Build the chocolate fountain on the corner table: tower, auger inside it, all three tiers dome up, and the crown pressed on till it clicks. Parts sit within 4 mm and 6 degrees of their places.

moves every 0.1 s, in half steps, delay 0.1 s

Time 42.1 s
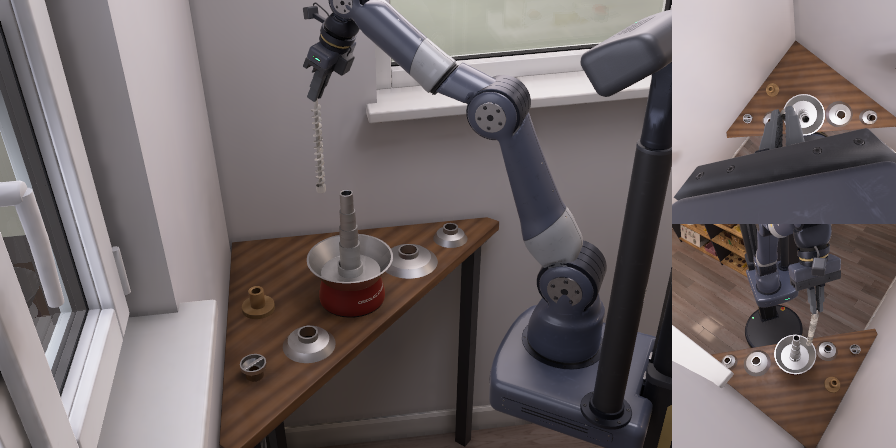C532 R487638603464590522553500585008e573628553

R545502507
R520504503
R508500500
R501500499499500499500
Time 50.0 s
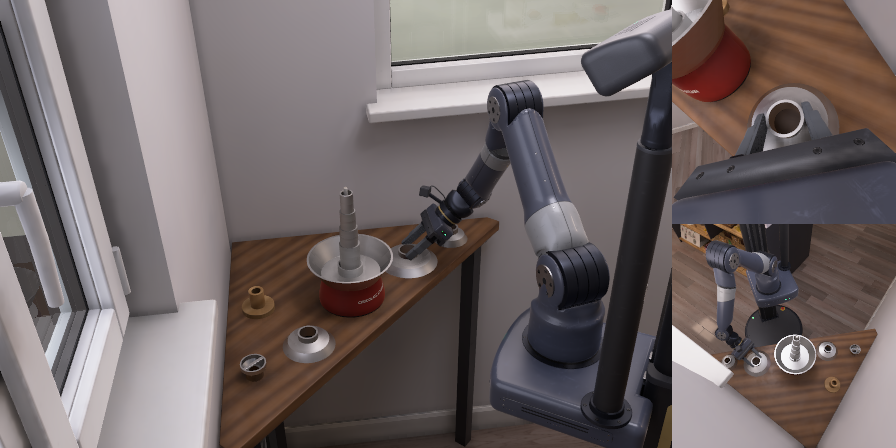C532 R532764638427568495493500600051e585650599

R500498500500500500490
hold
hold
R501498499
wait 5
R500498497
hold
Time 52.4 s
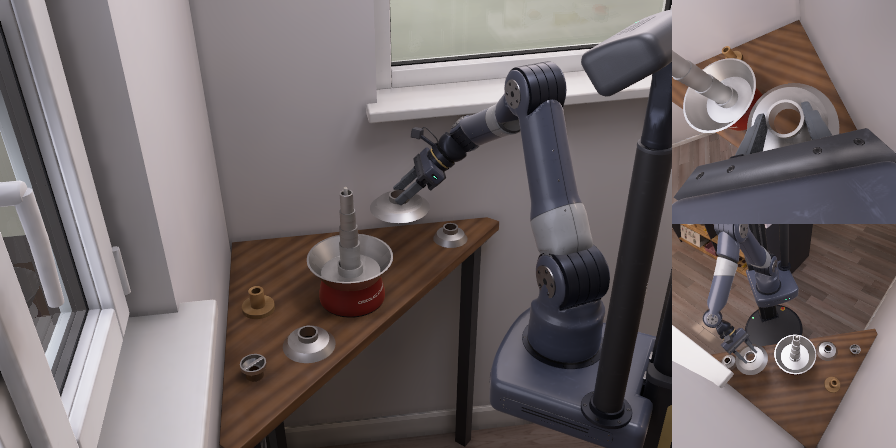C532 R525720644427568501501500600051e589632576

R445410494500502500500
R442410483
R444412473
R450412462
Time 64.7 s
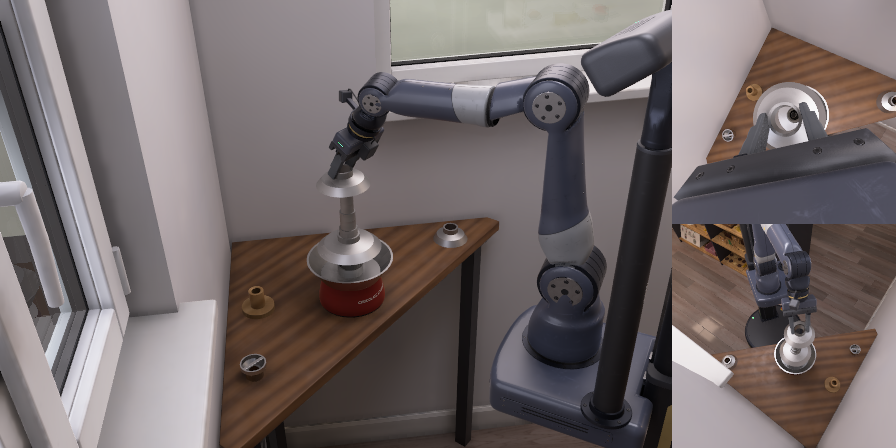C532 R494684604463586534568501574045e589622543

hold
hold
R501500499
R501502499
R503514500
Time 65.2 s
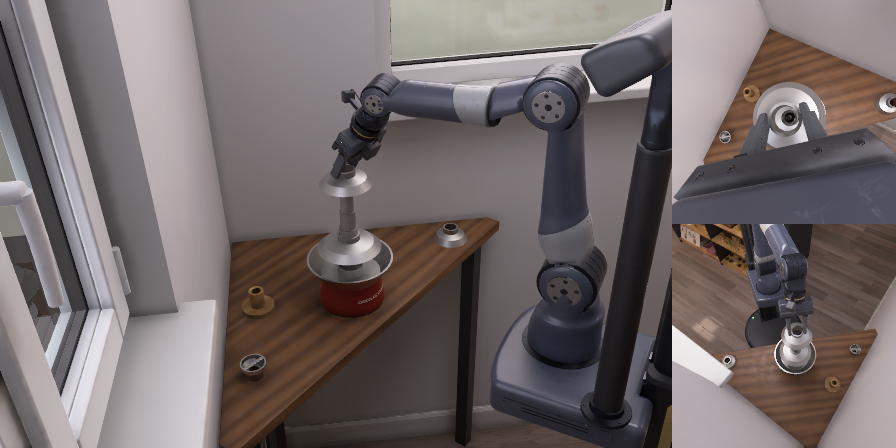C532 R495685605463586534568501573045e589622543

R503530500501500499500
R503548500
R501556501
R501558501
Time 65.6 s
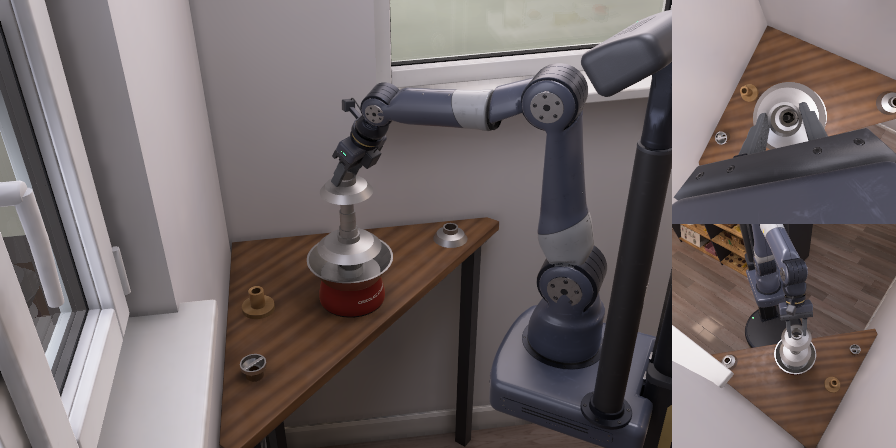C532 R495693605463586534568500573045e587623544

R503554500
R503544500
R503532500
R503526500
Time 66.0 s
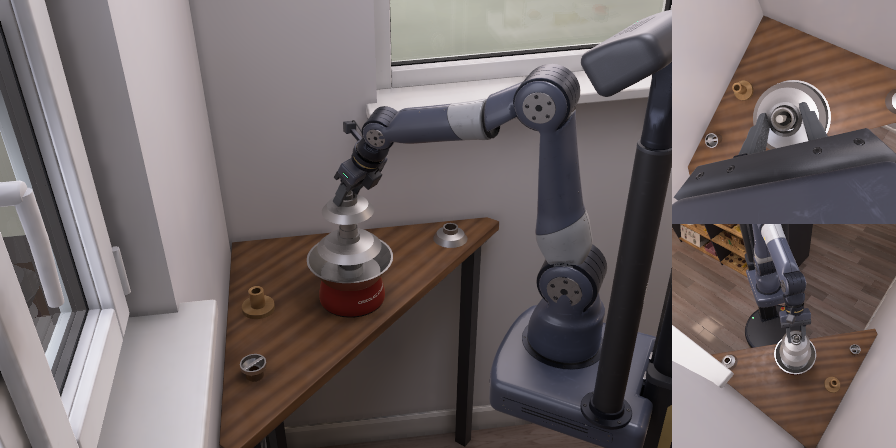C532 R495704605463586534568500573045e585623545

R501528501
R503546500
R503564500
R504574502
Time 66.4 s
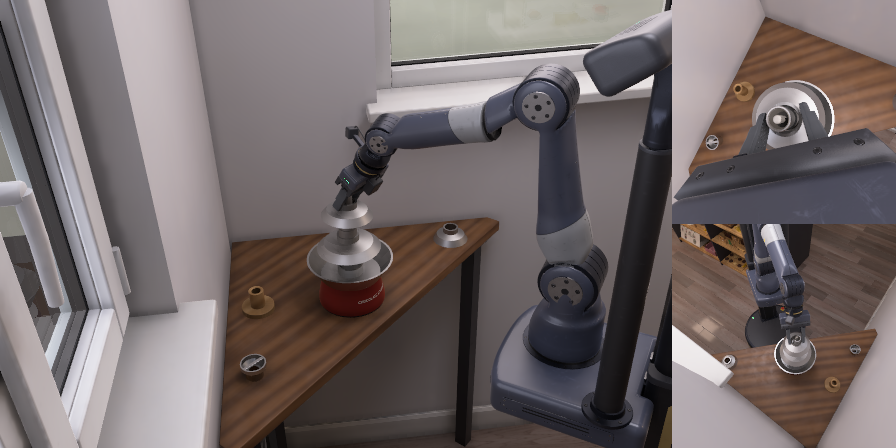C532 R495705605459584535568503574045e585623545

R496502504500500500500
R481462509
hold
hold
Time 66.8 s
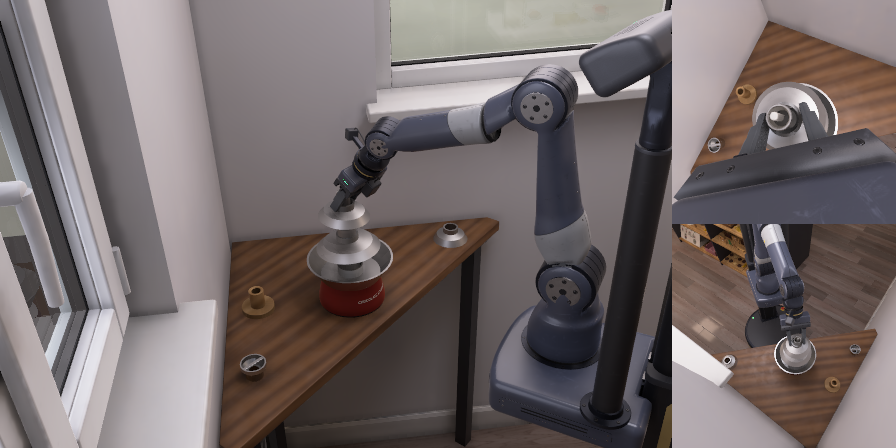C532 R494705605458584535568503574045e585623545

hold
R506484497499500493500
R510470496497500489500
R509476497
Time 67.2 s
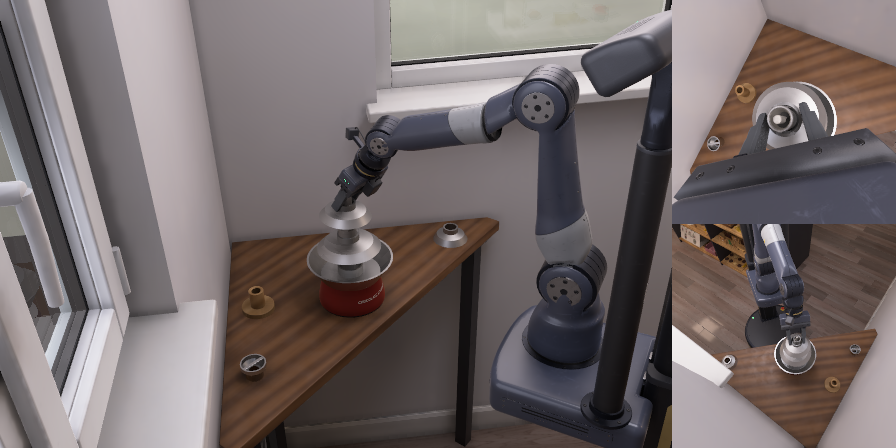C532 R494703605461585535568501574045e586623545

R506492500
hold
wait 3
R500500500
R499500499
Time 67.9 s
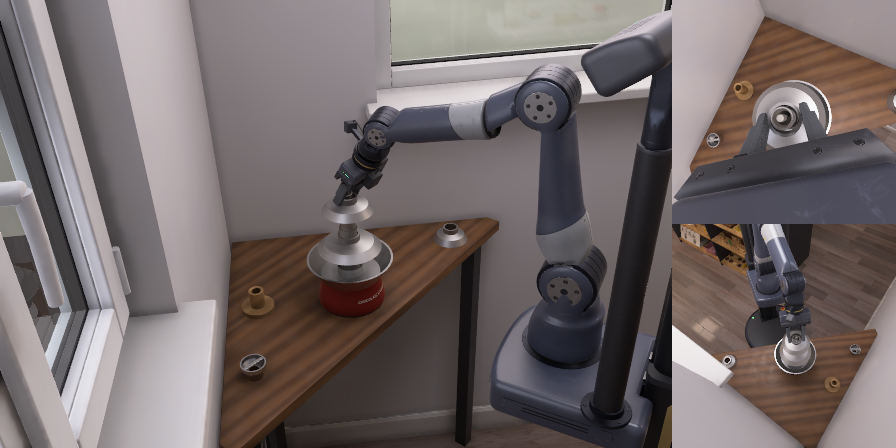C532 R495702605462586534568500574045e586623545

hold
hold
hold
R501510499500500497500
R501520499502500496500
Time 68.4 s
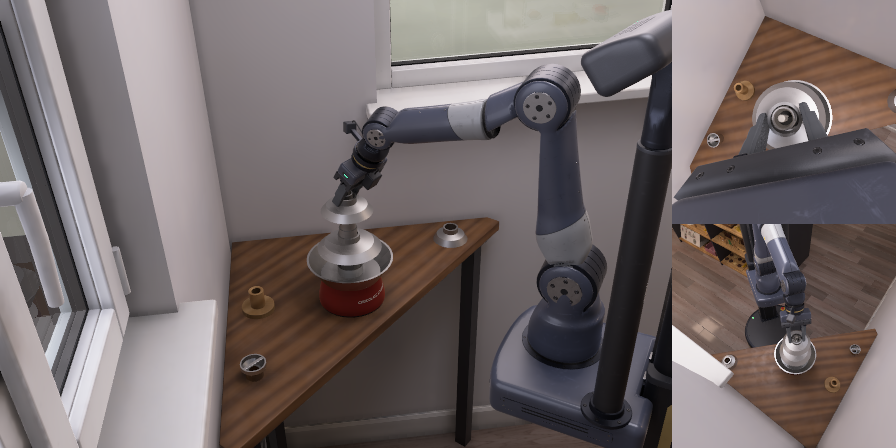C532 R495702604463586534568500574045e585623545

R500526500502500496500
R501528501
R501542499
R503562497
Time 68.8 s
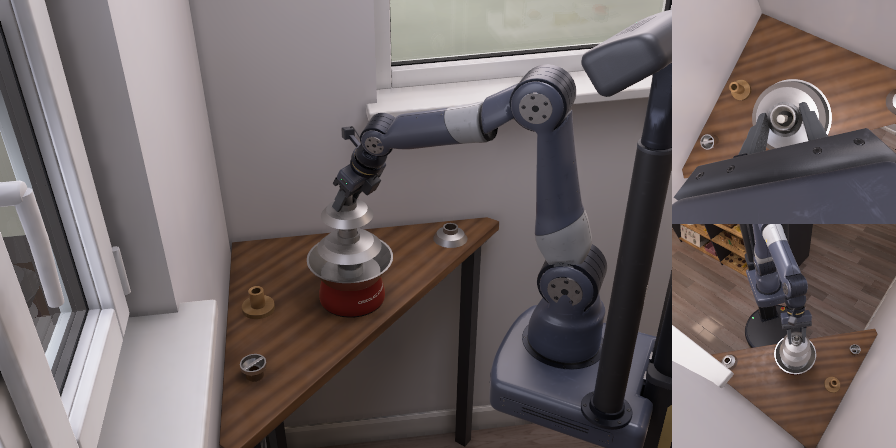C532 R495706604464586536568497573045e583624546

R499548501
R503526500
R503510500
hold
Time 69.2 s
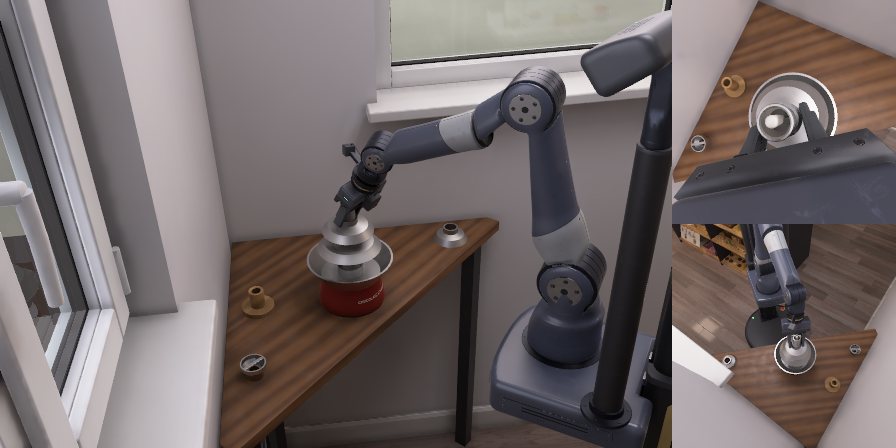C532 R494715604465587535568498574045e580625547

hold
R501502499500500500517
hold
R501500501
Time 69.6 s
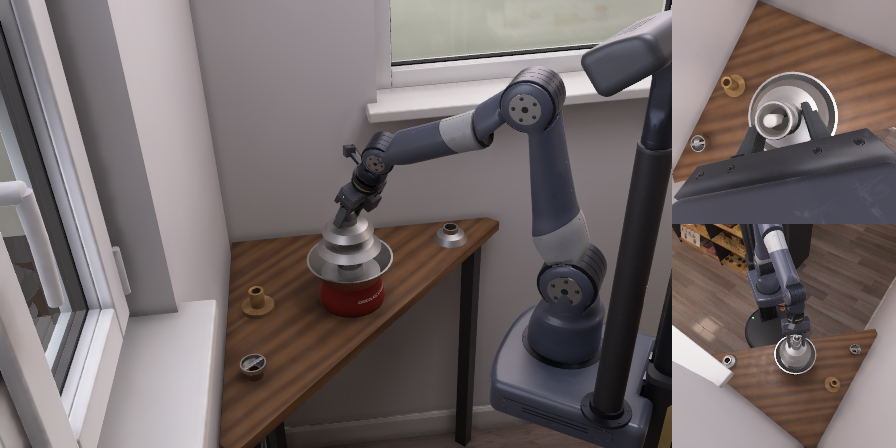C532 R495716604465587534568498574059e580625547

hold
hold
hold
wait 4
R509484495500500500503
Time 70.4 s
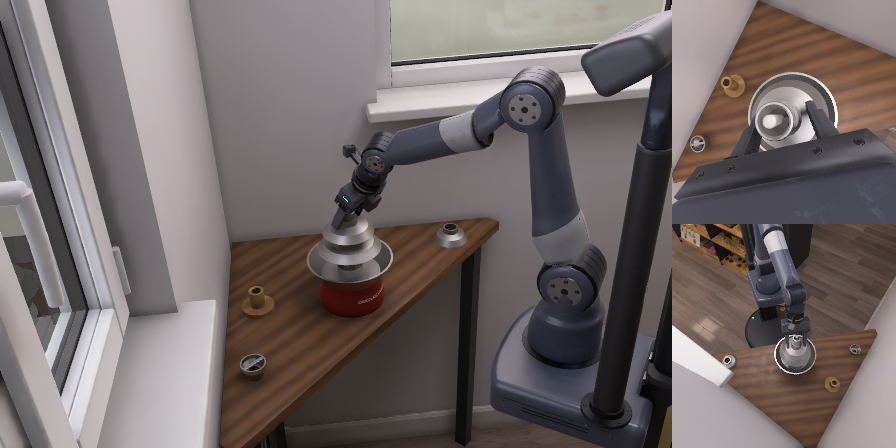C532 R495716604465587535568498574062e580625547

R519468485499500499500
R538456467499496496500
R556454455499490490500
R579470450496486482500
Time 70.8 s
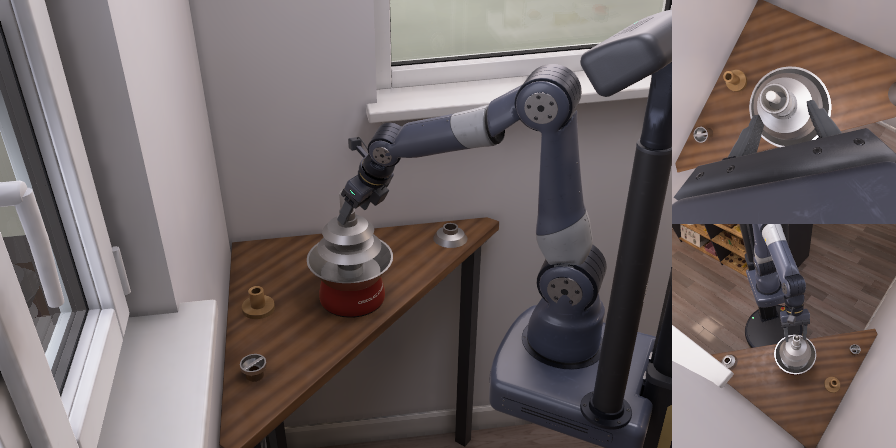C532 R502707598467588533565496576065e590622542

R594494454492482474500
R600518477491482473500
R600534501489486474500
R596542528489496480500
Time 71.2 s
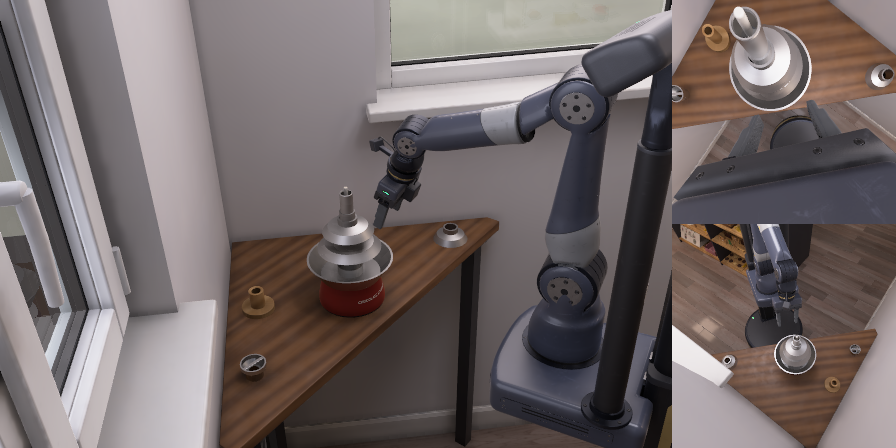C532 R523710592480595524554490584065e600621537

R587542550489506486500
R576540565492512491500
R569540572493516496500
R566540578496520498500
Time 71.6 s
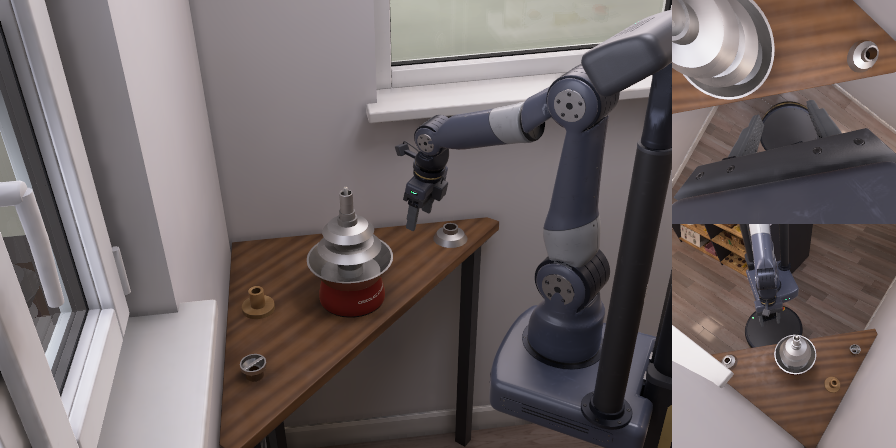C532 R540719605488598518559493580065e598621540

R562540582499520501500
R557542583500522506500
R553546585501522507500
R546548583504522507500
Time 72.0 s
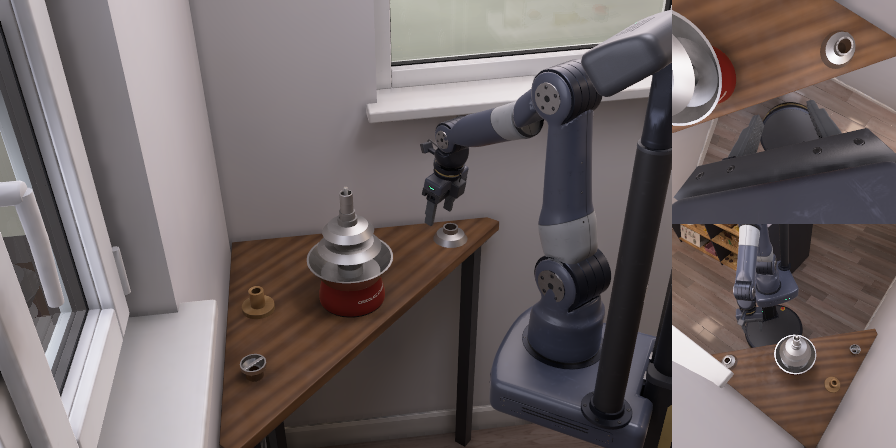C532 R553728622487597519571496570065e594623551

R539552584507522510500
R530558587508522512500
R525562587510522510500
R519564587510522507500
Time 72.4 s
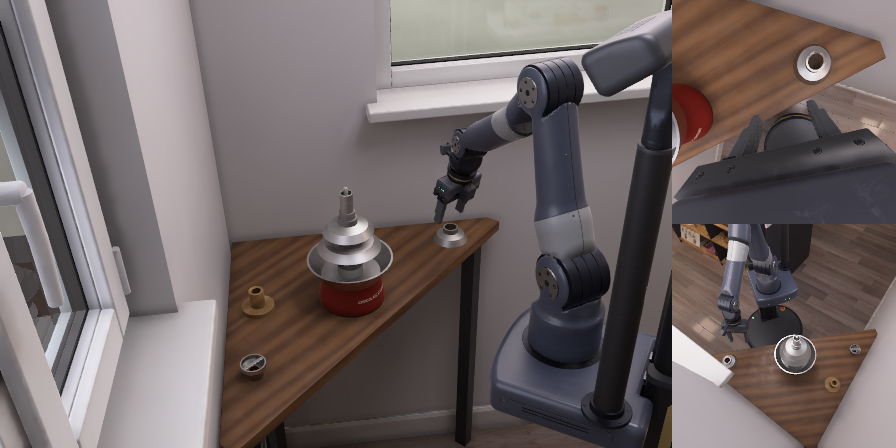C532 R560741641484595525582499557065e591628567

R515564585510522507500
R512562582506524506500
R512554577503524503500
R510540560500518500500
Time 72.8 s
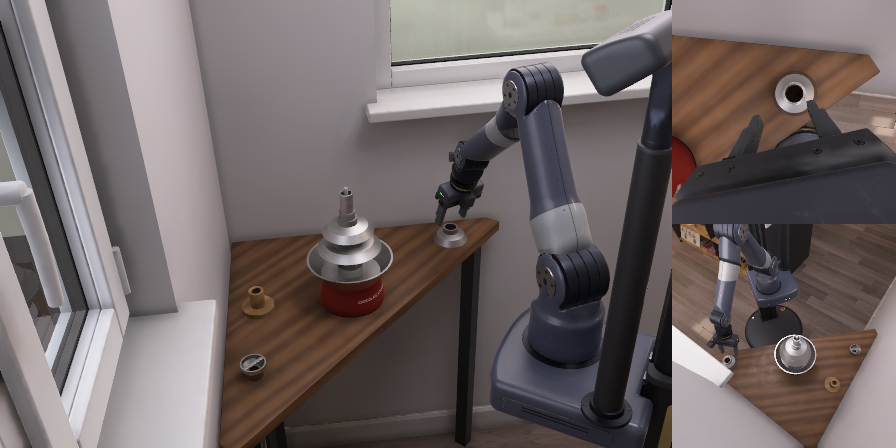C532 R563754659485594532591500542065e588637585

R508524537499512499500
R502510517
R501502504500504500500
hold
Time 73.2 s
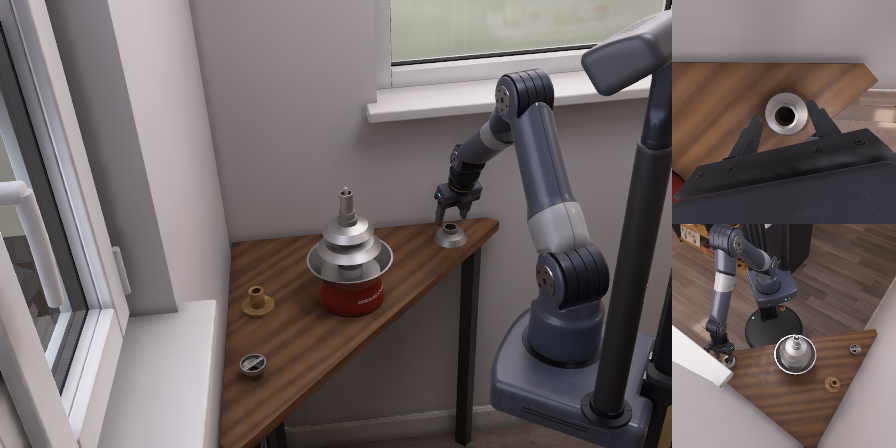C532 R565758664488594531593500537065e587641589

hold
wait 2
R499498499
R497498497
hold
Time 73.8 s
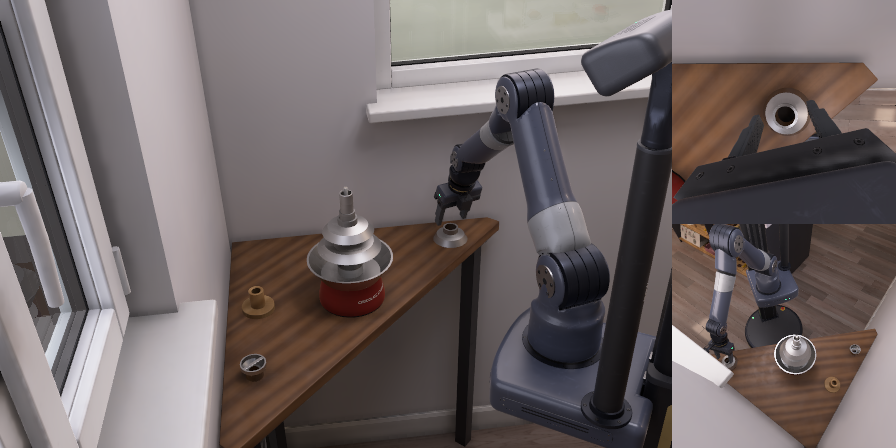C532 R564757664488594531593500537065e587641589

hold
hold
R502514496
R502526496500498500484
R502532496
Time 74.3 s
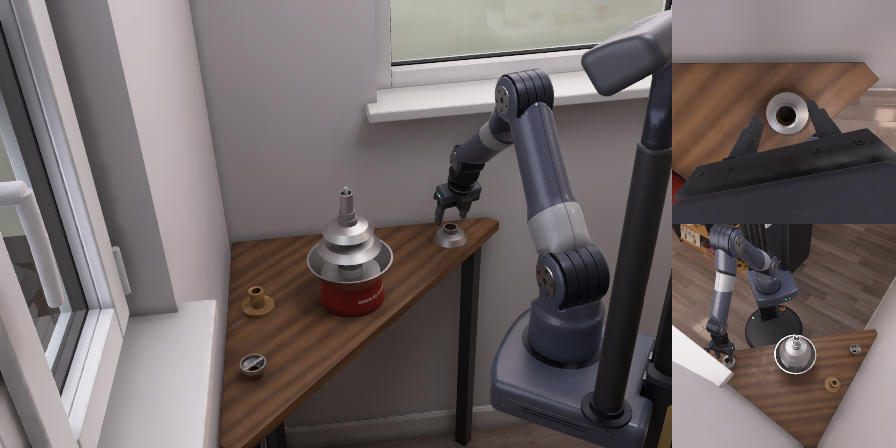C532 R564760663488594531593500537065e587642590

R500528497
R501516499
R500504500
hold
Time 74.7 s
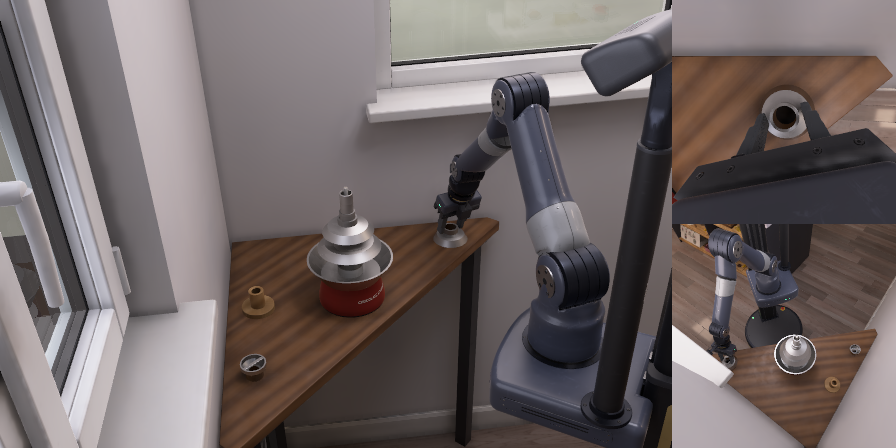C532 R564764663487594531593500537049e586644593

R500498497500500500460
R501498499500500500460
R501500499503500500460
R500500500501500501490
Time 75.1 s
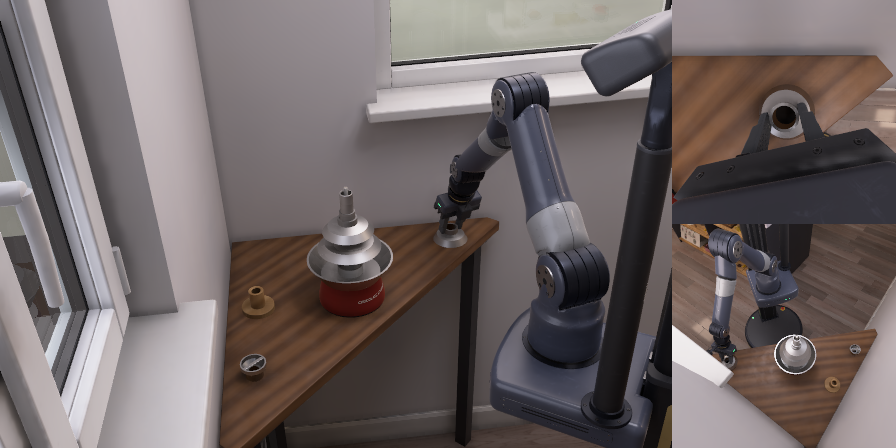C532 R564764663487594532593500537039e586644592

R500500497500500500490
R500500500500500500490
hold
hold
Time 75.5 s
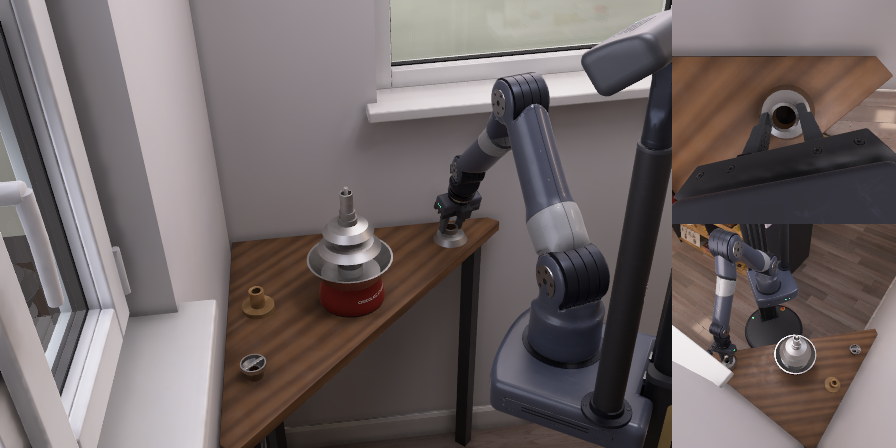C532 R564764663487594532593500537038e586644593

hold
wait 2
R500482497
R494460494
R483432485500498500500
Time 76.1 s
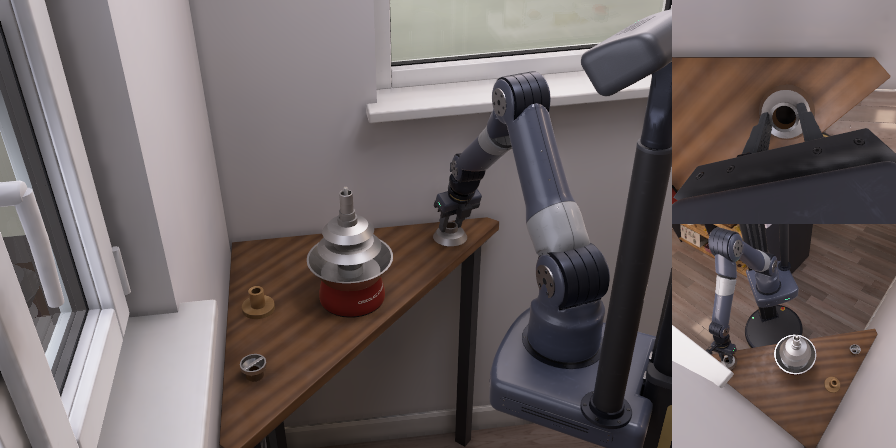C532 R564762663487594532593500537038e586643592

R472412474500494500500
R461406462500492500500
R450408454500492500500
R446414452499490499500
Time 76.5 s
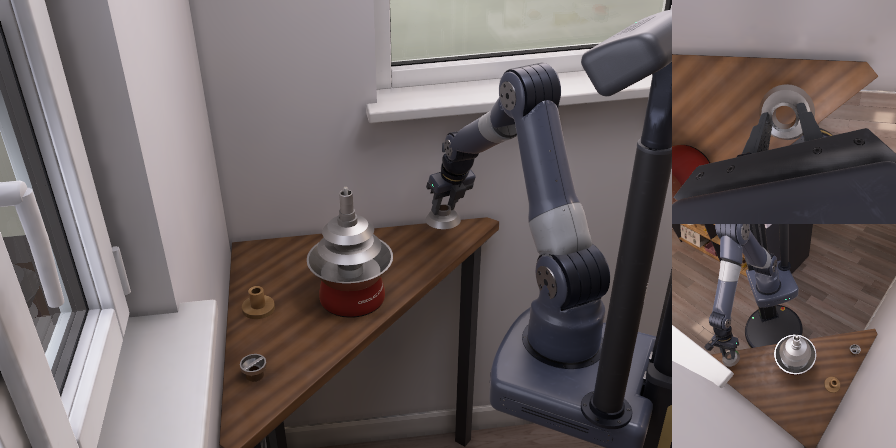C532 R555741655486594532591500542038e587632576

R445414451500490500500
R445416451500488500500
R443416449500488500500
R443414449499488501500
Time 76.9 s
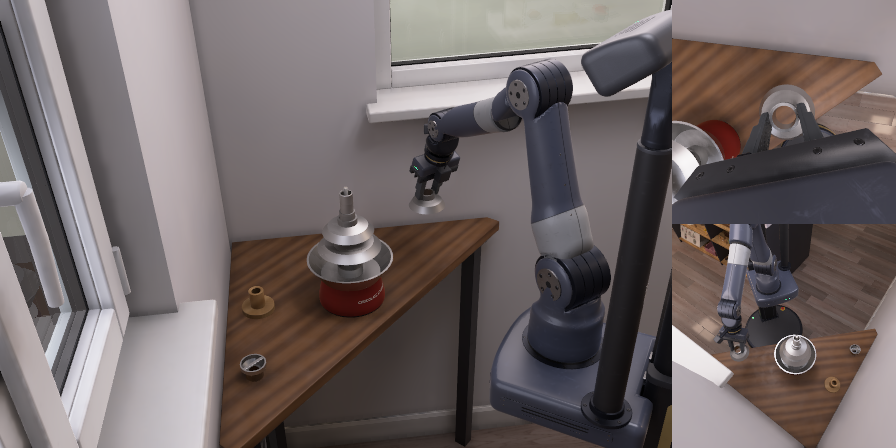C532 R545725646484594530587499549038e588628565

R445412451499488501500
R446414452499488501500
R443414452500488500500
R440416449500488500500
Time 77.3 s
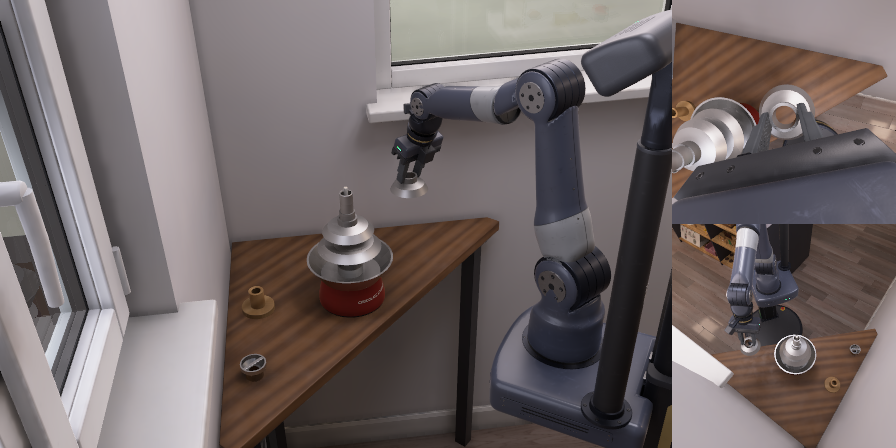C532 R531704634481594528582499557038e590624552

R440420446500488500500
R438426443499486501500
R432432438499486501500
R427446435500486500500
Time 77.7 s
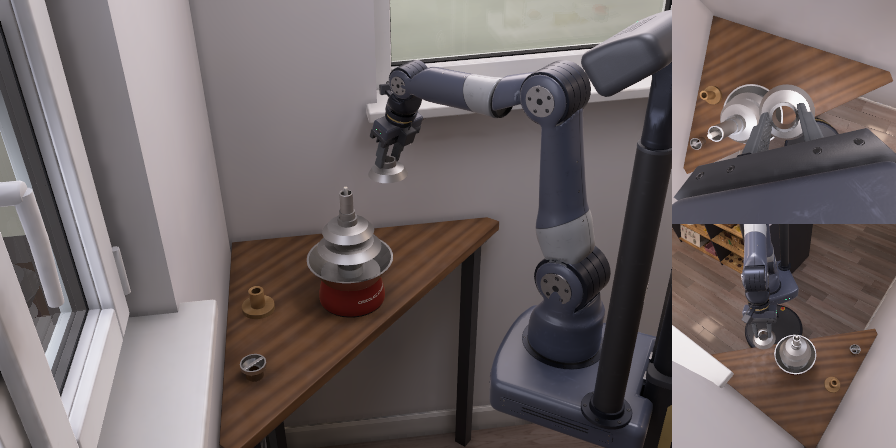C532 R517688622478594526576500565038e590623548

R424458432500486500500
R422480433500486500500
R425498436500488500500
R446510452500490500500
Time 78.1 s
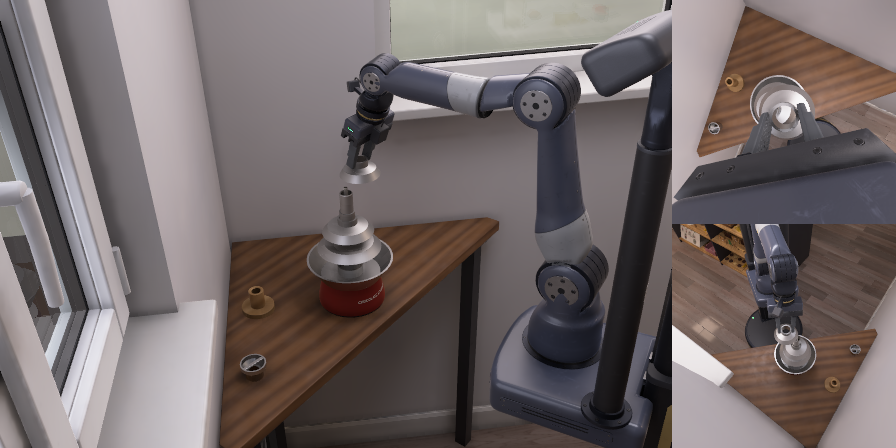C532 R500683607477594525570499572038e584624547

R467512468
R486506486500498503500
hold
R503500500
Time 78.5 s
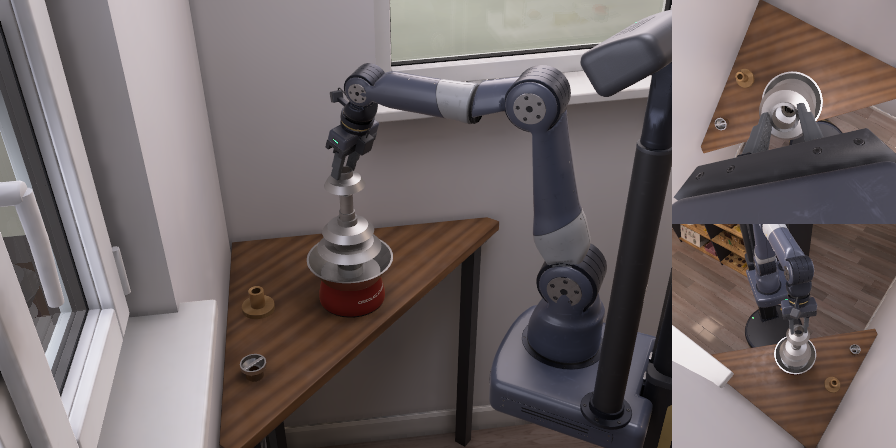C532 R495685603475594524568499574038e582624546

hold
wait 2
R503498503
R504498504
hold
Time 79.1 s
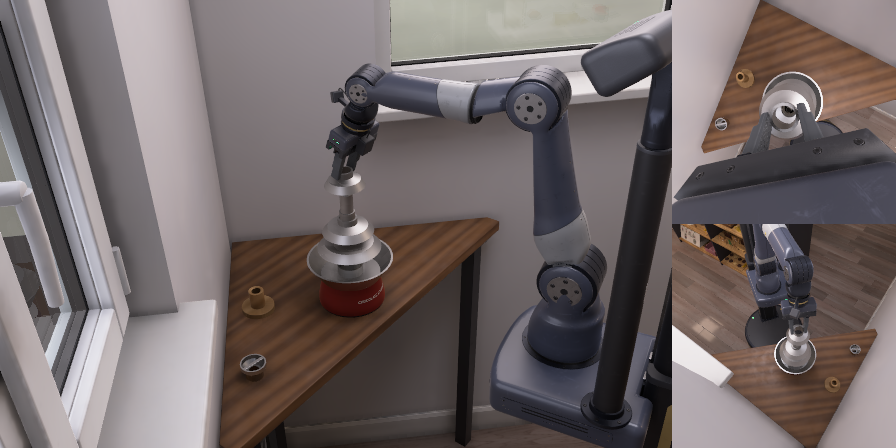C532 R495685603475594524568499574038e582624547

hold
hold
R503516500
R504534502
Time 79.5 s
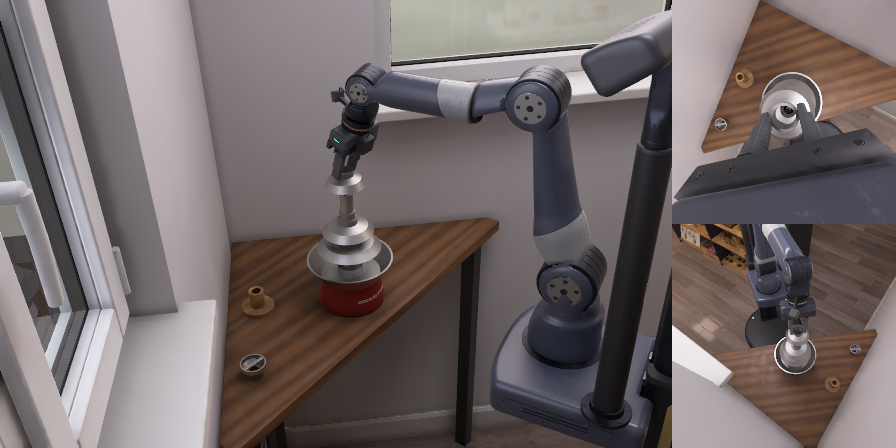C532 R495686603475594524568499574038e582624547

R503538503
R503534503
R503530500
R503530500
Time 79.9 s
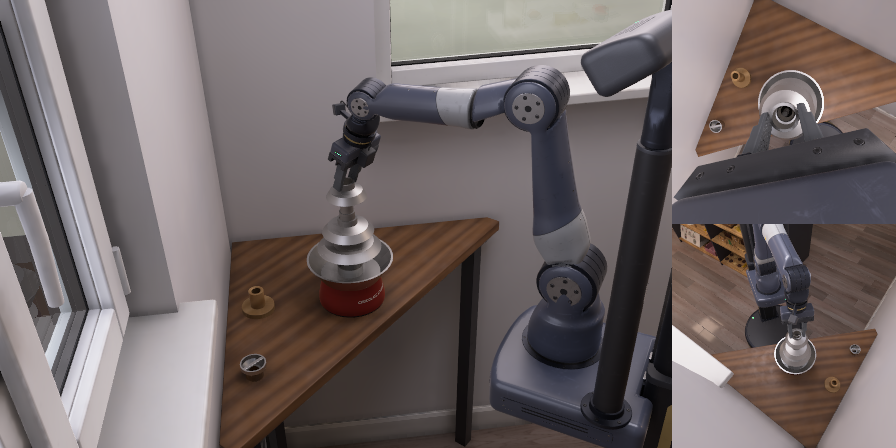C532 R495694604475594524568499573038e582624547

R501542499
R503550500
R503542500
R503526500
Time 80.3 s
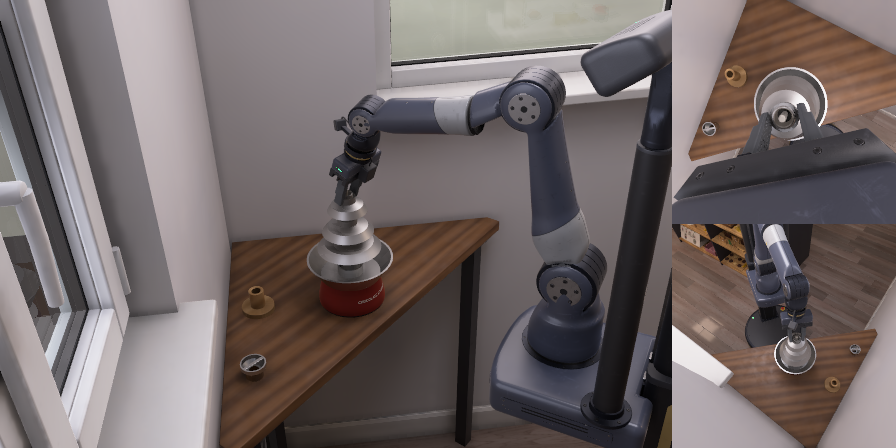C532 R496703604475594524568499574038e580625548

R501512499
hold
hold
hold
R503502500499500499517
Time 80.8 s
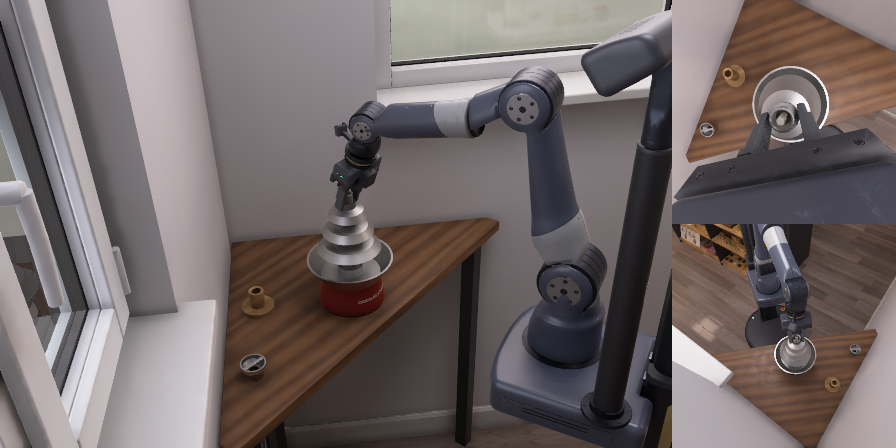C532 R495705604475594524568499573038e580625548

hold
hold
hold
hold
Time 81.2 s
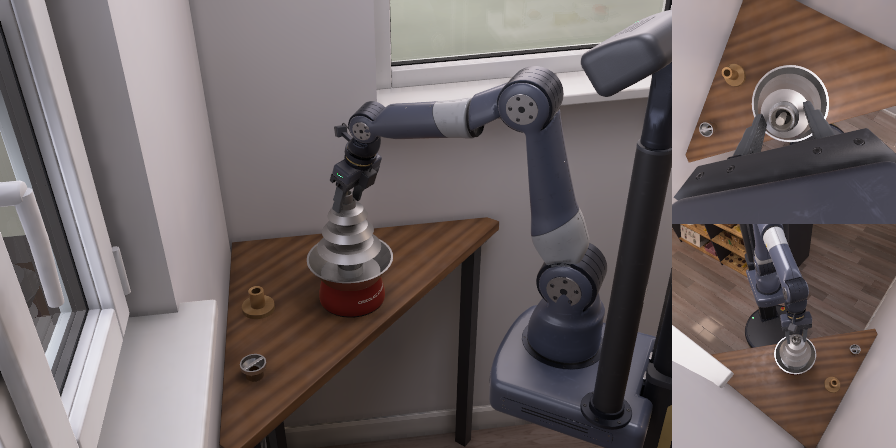C532 R496705604475594524568499573055e580625548

hold
R504482496501498501525
R507462493503498500500
R503442497507492499500
R489436503511486497500
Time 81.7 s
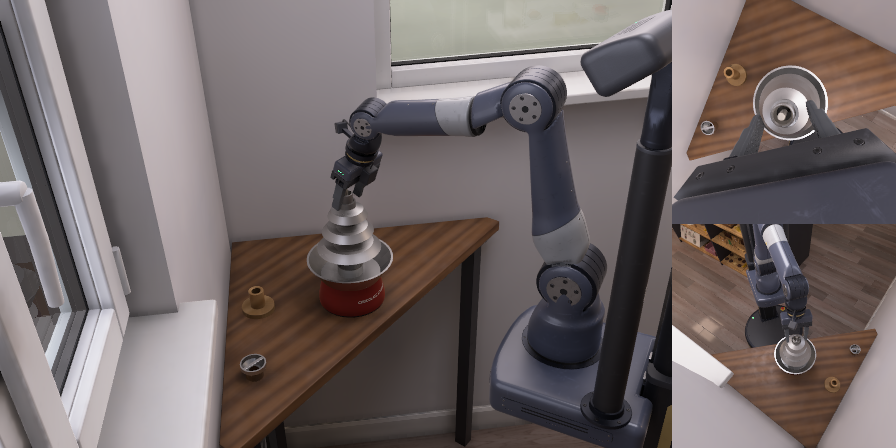C532 R496700603475594525567498574071e582624547

R459460509517478498500
R433494508518474496500
R421530490514474495500
R419552467507474493500
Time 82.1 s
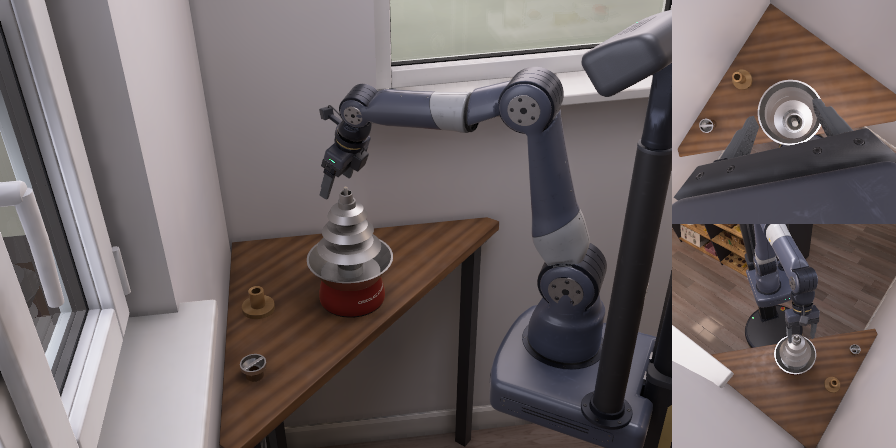C532 R486694604473591531553487584080e574627548

R428562445500478494500
R439566431494482497500
R451566422492486497500
R455566421489488497500
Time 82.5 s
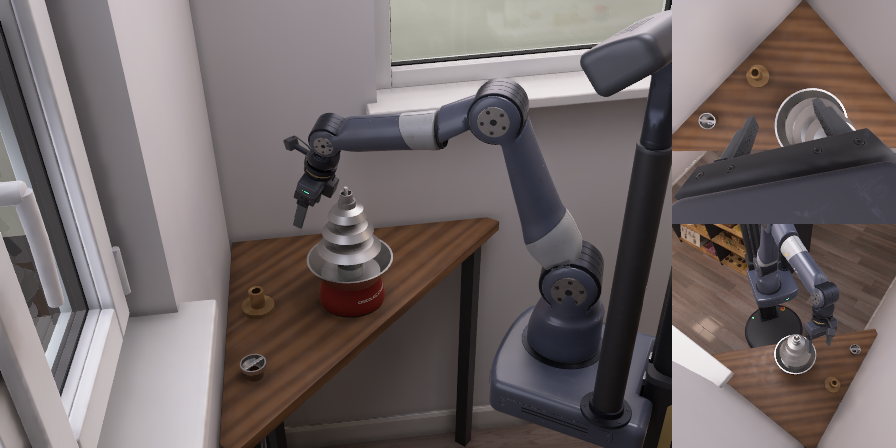C532 R471708591473592526539486591080e562632548

R458568418490488498500
R461568418492490500500
R461570421492490500500
R461572424493488501500
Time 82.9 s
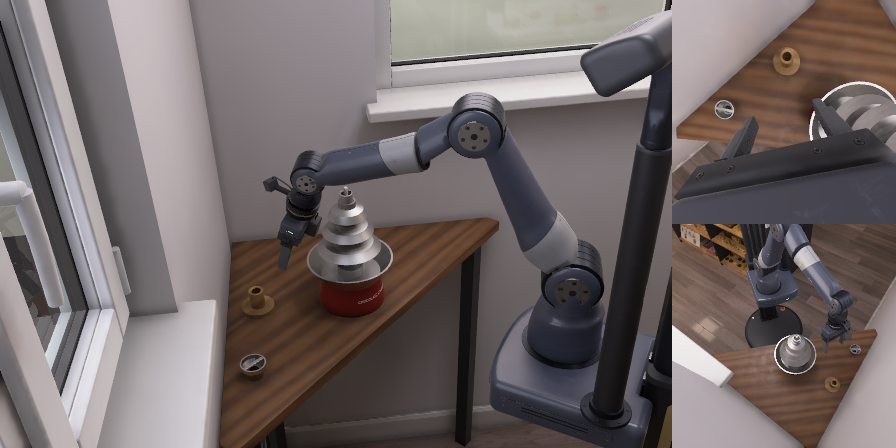C532 R461723574472594518531491595080e552637545

R459574425494488503500
R458574427496488504500
R458574430496486504500
R459574428496486504500
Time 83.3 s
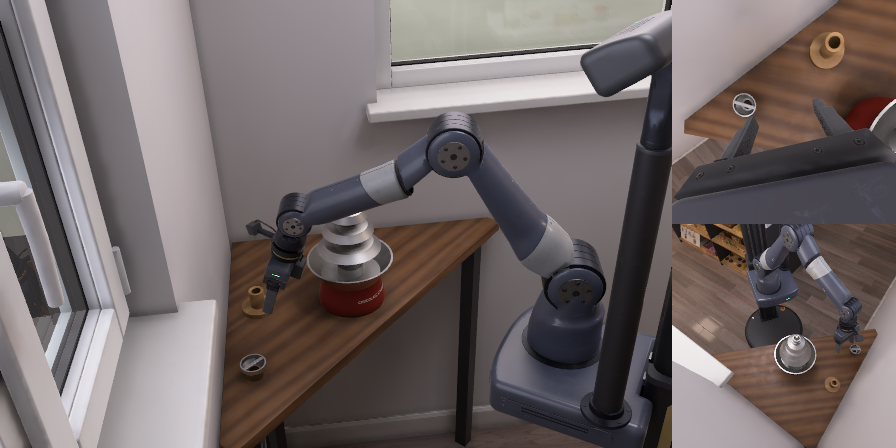C532 R451740558470595512523495597080e541645541

R461572433496488504500
R465566437496490504500
R474550450494490503500
R484530468
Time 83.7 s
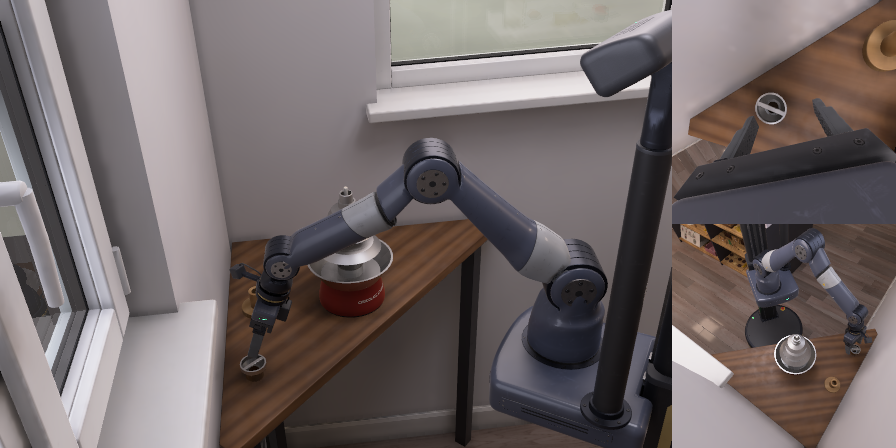C532 R442755543467594506514499599080e532655536

R493512484
hold
hold
hold
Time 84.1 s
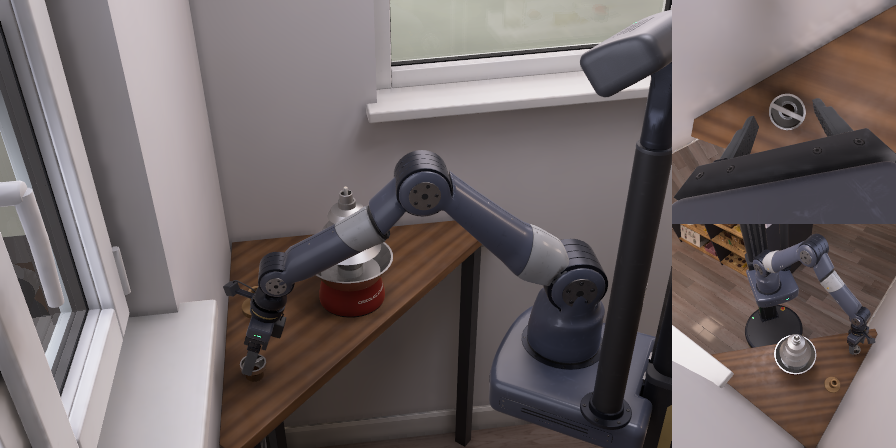C532 R440758540466594504512500599080e531657535

hold
hold
hold
R503496503
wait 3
R501514501500498500500
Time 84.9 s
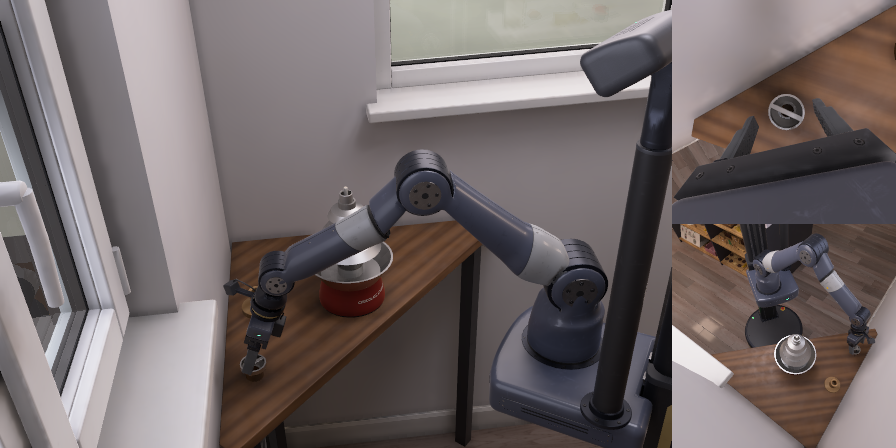C532 R440758540466594504513500599080e531656536

R500532503500498500485
R500538503
R501532501
R503518500
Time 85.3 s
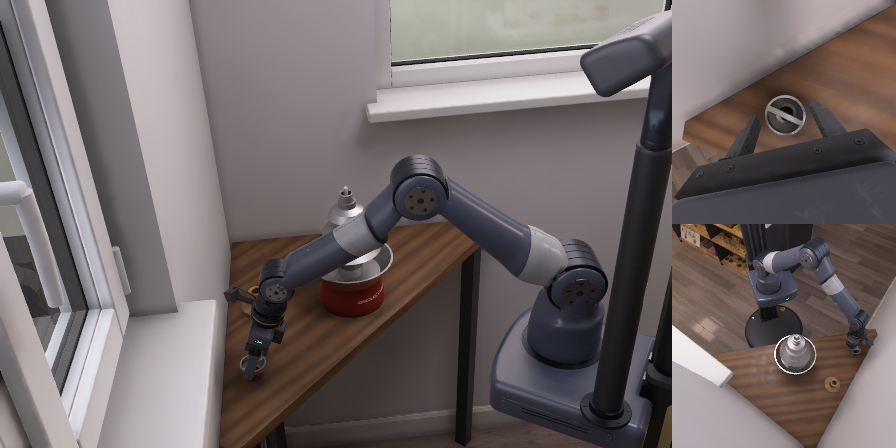C532 R440765541467594504512500599065e528660536

hold
hold
R503498500499500501460
R501498501499500501460
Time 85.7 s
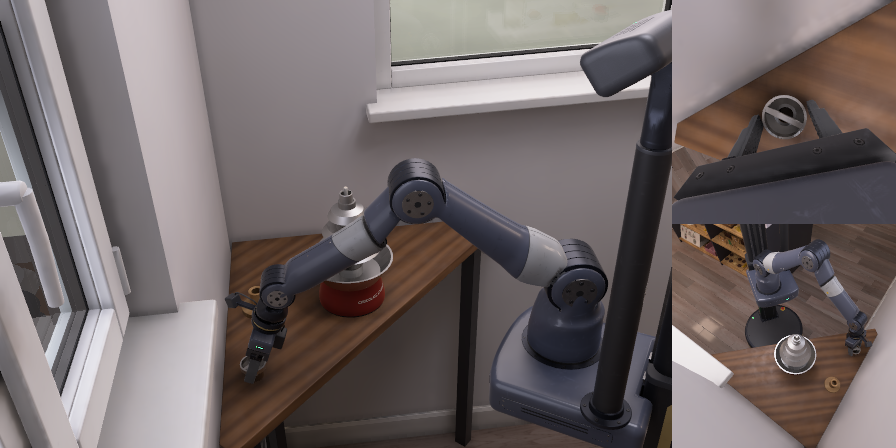C532 R440766540466594504512500599065e528661536

R503498503500500500460
R504498502500500500460
R503498500500500500490
R503498500500500500490
